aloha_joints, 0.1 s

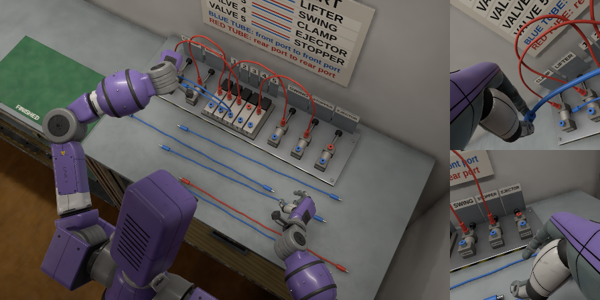R joints 118 79 -92 133 40 -49 119, 525 -200 117, 35 61 -71, 87 -50 0, 22, tips 15 22 124, 15 73 126, 6 43 74, -10 40 66. L joints 154 42 -104 85 66 -88 49, 633 290 285, 4 35 -93, -96 -25 -13, 1, tips 12 -36 124, 16 -59 126, 7 -45 63, -11 -43 56. Torso joints 359. Base. Camera 16 -322 1482, 36 25 -90, 52 -86 -3
[2.680, 0.728, -1.821, 1.486, 1.154, -1.529, 0.849, 0.01, 0.012, -0.036, 0.124, 0.016, -0.059, 0.126, 0.007, -0.045, 0.063, -0.011, -0.043, 0.056, 2.053, 1.371, -1.605, 2.315, 0.692, -0.855, 2.081, 0.23, 0.015, 0.022, 0.124, 0.015, 0.073, 0.126, 0.006, 0.043, 0.074, -0.010, 0.040, 0.066, 0.359, 0.000, 0.000, 0.000]

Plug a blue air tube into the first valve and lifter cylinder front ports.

[2.690, 0.683, -1.797, 1.487, 1.113, -1.616, 0.722, 0.00, 0.015, -0.049, 0.120, 0.018, -0.045, 0.122, 0.007, -0.045, 0.063, -0.011, -0.043, 0.056, 2.051, 1.383, -1.605, 2.317, 0.691, -0.843, 2.081, 0.22, 0.015, 0.022, 0.125, 0.016, 0.073, 0.126, 0.006, 0.043, 0.074, -0.010, 0.040, 0.066, 0.359, 0.000, 0.000, 0.000]
